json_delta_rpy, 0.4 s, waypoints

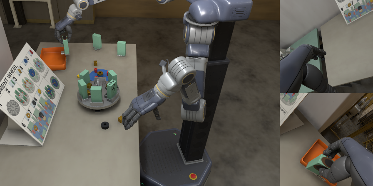R 601 -362 172, -1 0 -100, 100 6 -1, 19, tips 15 29 124, 25 62 126, 6 63 125, -10 42 56, -22 42 51. L 341 419 274, 0 0 -100, -100 0 0, 96, tips 15 12 123, 21 -106 124, 4 -106 125, -13 -107 122, -28 -104 102. Base. Camera 527 1099 987, -19 -74 -64, -98 22 4

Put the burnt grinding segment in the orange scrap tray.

{"right": {"position": {"x": 49.2, "y": -80.2, "z": -16.3}, "rotation": {"roll": -0.3, "pitch": 0.0, "yaw": -23.1}, "grip": 0.05, "thumb": {"thumb_x": 3.2, "thumb_y": 28.2, "thumb_z": -10.9}, "index": {"index_x": -4.0, "index_y": -16.0, "index_z": -6.0}, "middle": {"middle_x": -0.6, "middle_y": -12.7, "middle_z": -6.2}, "ring": {"ring_x": 0.3, "ring_y": -0.2, "ring_z": 0.2}, "little": {"little_x": 0.7, "little_y": -0.8, "little_z": 0.4}}, "left": {"position": {"x": -0.6, "y": 1.1, "z": 0.1}, "rotation": {"roll": 0.1, "pitch": 0.2, "yaw": 0.0}}, "base": {"forward": 0.3, "left": -0.2, "turn_left": 0.0}}
